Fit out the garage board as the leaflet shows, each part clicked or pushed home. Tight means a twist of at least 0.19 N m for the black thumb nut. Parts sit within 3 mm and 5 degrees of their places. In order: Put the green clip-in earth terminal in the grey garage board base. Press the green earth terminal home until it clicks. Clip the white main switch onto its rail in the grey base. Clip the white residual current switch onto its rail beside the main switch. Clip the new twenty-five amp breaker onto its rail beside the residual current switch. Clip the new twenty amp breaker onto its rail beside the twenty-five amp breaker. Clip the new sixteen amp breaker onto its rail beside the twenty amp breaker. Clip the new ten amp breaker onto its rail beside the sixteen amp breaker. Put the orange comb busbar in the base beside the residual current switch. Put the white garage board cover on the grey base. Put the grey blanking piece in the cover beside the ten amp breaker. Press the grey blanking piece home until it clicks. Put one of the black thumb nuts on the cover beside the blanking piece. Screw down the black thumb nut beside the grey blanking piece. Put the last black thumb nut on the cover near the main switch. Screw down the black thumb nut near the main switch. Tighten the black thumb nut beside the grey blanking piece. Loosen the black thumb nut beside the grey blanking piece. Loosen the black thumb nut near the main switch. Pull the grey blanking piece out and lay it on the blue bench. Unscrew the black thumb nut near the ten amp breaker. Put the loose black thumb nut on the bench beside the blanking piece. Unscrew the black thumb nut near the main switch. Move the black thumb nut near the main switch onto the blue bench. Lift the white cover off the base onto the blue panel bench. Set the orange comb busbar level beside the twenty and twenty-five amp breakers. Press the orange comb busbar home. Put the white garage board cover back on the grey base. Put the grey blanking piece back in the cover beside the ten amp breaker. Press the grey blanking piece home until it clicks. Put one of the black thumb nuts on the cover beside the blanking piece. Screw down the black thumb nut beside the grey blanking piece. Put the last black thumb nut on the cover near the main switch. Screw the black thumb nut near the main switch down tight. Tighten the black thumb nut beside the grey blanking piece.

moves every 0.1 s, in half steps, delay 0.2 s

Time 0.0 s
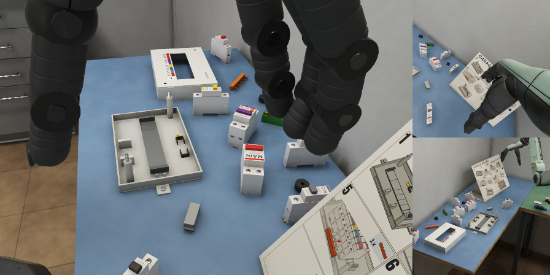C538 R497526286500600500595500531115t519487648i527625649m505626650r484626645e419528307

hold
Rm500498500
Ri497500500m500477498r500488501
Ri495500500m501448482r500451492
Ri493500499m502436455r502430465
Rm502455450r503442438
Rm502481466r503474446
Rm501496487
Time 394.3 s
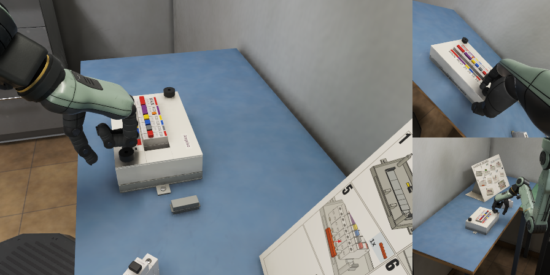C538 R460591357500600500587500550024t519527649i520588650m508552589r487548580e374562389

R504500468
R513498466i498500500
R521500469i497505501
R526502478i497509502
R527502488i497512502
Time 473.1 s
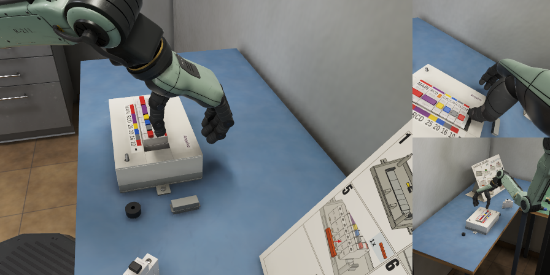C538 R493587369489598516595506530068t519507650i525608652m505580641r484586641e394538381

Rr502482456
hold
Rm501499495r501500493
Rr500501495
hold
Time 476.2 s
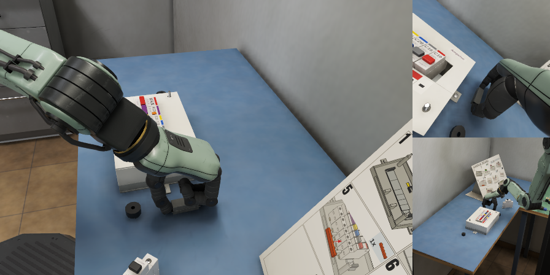C538 R494606343500600500595500530026t519523649i520586651m508552590r486548580e395537376

Rt500509498i501491498m500500496
Rt501511499i501491499m500500496r500500497
Rt501511498i501490498m500500497r500501497
Rt501512498i502489498m500500497r500501497
Rt501513498i502487498m500500497r500501497
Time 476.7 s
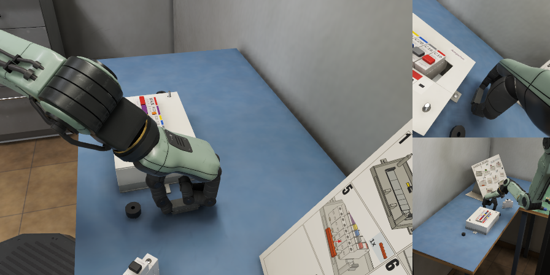C538 R494606343500600500595500530025t519524649i520584650m508552585r486549576e395537376

R500496500
R500486503t501515498i502486497m500501497r500501497
R495456509t501516497i502485496
R488426520t501517497i502484496m500501497r500501498
R475412539498502501500i502483496r500500498
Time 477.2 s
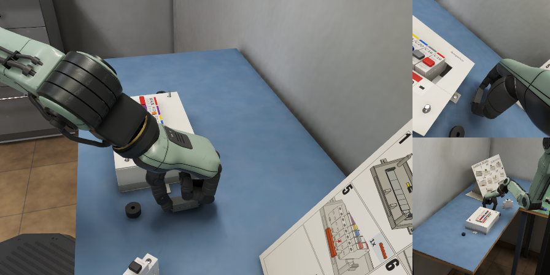C538 R494601344500600500595500530024t519525649i520583650m508553580r486550571e394538376

R465414558t502519496i503482495m500500498r500500498
R455442571501502502500
R452476580503502500500t502520496i503481495m500500498r500501499
R459502566501502502500
R474514543501502502500
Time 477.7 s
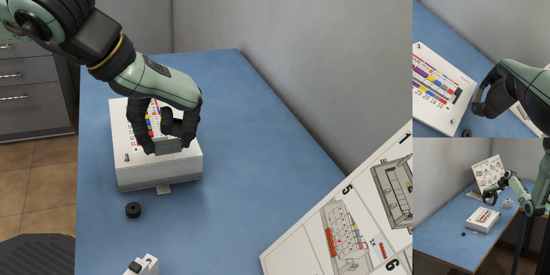C538 R484584359501600499596500528024t519525649i520583650m508553577r486551569e381541386

R487514522
hold
hold
hold
R502506499503500497500
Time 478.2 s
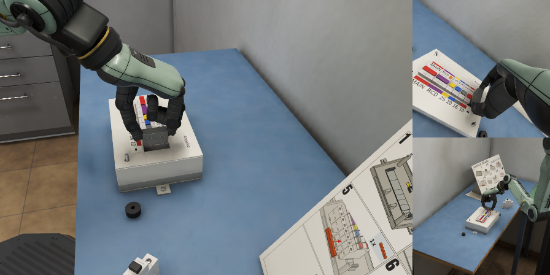C538 R480586365500600500596500527024t519525649i520583650m508554576r486552568e376542390

R503510497503502495500
R502514499
R501514502
R500512503
R500508503
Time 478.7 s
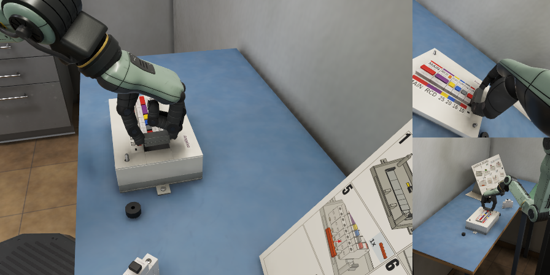C538 R481589365502600501596498526024t519525649i520583650m508554576r486552568e375542390

R498508501
R498510501
R500508500
R500506500
R500504500
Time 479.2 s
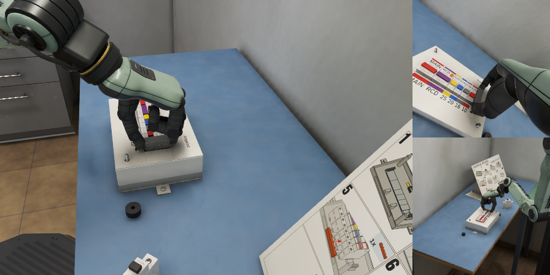C538 R481591366502600501596498526024t519525649i520583650m508554576r486552568e375542390

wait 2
R500502500t501510498i501490498
Rt500501500i500499500
Rt500499500i500501500
hold
Rt500499500i500501500
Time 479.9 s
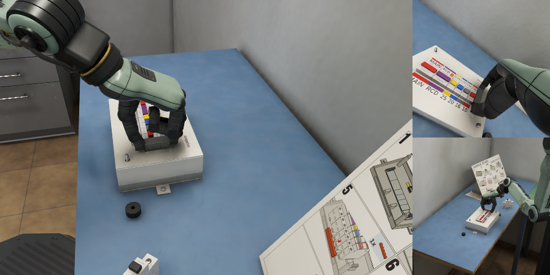C538 R481591366502600501596498526026t519524649i520584650m508554576r486552568e375542390

R500500500t500499500
R500490500t500495500i500505500m500500501r500500501
R496480498t501494500i500507500m500499506r500498505
R481478493t500497500m500498509r500499506
R464482488t500501500i499502500m500499509r500499507
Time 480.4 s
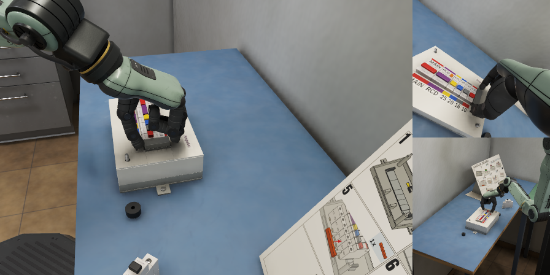C538 R481589365502600501596498526033t519519649i520590650m508553578r486551570e375542390

R456492485m500500506r500499506
R459502485m500501504r500498505
R475510492
R495514497
R500518500
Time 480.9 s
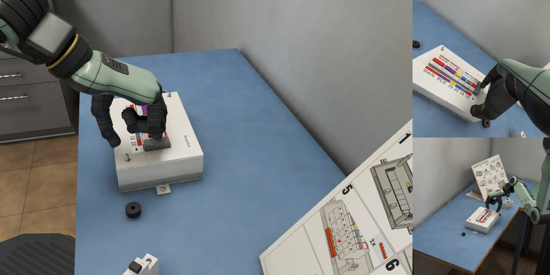C538 R471588362503600501596497526033t519520649i519592650m508552589r486548579e369542393

R500522500
R497532500i500501500
R497538503
Ri500502500
R497536500i500503501
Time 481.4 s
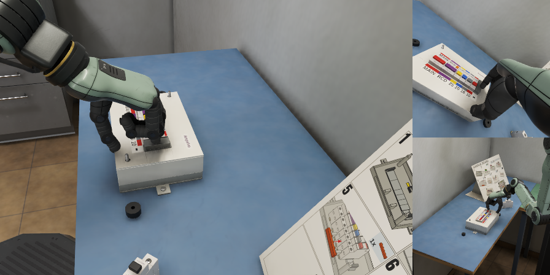C538 R472589362506600502596494526032t519520649i519590649m508553589r486548580e369542393

hold
Ri500504502
R496532501t500503500i500502502
R496516501t500504499i500500501
R497498503t500510499i500493500m500500498r500501498
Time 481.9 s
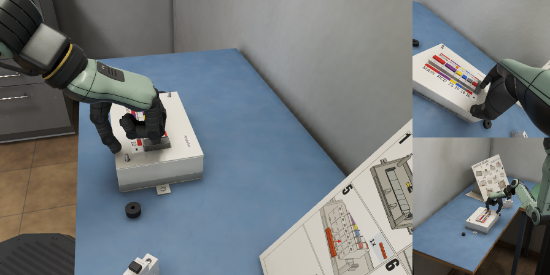C538 R472589362507600502596492527031t519521649i520590649m508553589r486548580e368542393

R501482502t501515498i502485498m500500496r500500496
R502468496497496505500t500498500i500499500m499500501r500500501
R501474473498482504500i499507501
R502492443498464504500
R508512423498450504500m500500501
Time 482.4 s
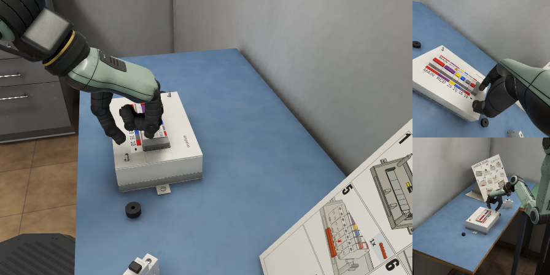C538 R471585360502600501595497532024t520526648i520587650m508552589r486548579e372542391

R510528413498444504500
R506544427500452503500
R503556451498466501500
R499556474498482501500
R499544490498492501500
